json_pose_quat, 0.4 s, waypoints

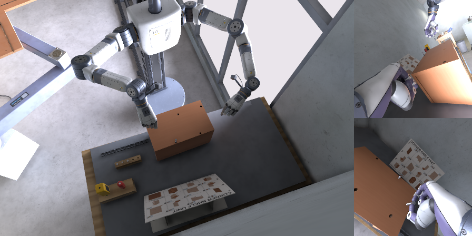R 626 -300 298, -1 0 -100, 100 -1 -1, 1, tips 18 35 106, 19 57 107, 7 44 70, -10 41 61, -21 40 56. L 719 80 221, 12 -55 -83, -33 77 -55, 0, tips 21 -44 80, 18 -48 125, 6 -44 74, -10 -40 66, -22 -38 59. Base. Camera 1126 -419 1412, -38 20 -90, 46 89 0
{"right": {"position": [0.626, -0.300, 0.298], "rotation": [0.001, -0.711, -0.704, 0.003], "gripper": 0.001, "thumb": [0.018, 0.035, 0.106], "index": [0.019, 0.057, 0.107], "middle": [0.007, 0.044, 0.070], "ring": [-0.010, 0.041, 0.061], "little": [-0.021, 0.040, 0.056]}, "left": {"position": [0.719, 0.080, 0.221], "rotation": [0.008, -0.177, 0.940, -0.292], "gripper": 0.000, "thumb": [0.021, -0.044, 0.080], "index": [0.018, -0.048, 0.125], "middle": [0.006, -0.044, 0.074], "ring": [-0.010, -0.040, 0.066], "little": [-0.022, -0.038, 0.059]}, "base": [0.000, 0.000, 0.000]}

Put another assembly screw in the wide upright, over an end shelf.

{"right": {"position": [0.626, -0.178, 0.300], "rotation": [0.003, -0.694, -0.720, 0.001], "gripper": 0.000, "thumb": [0.017, 0.037, 0.105], "index": [0.019, 0.055, 0.107], "middle": [0.006, 0.044, 0.070], "little": [-0.021, 0.039, 0.057]}, "left": {"thumb": [0.021, -0.045, 0.080], "index": [0.017, -0.048, 0.124], "ring": [-0.010, -0.041, 0.067], "little": [-0.022, -0.039, 0.060]}}
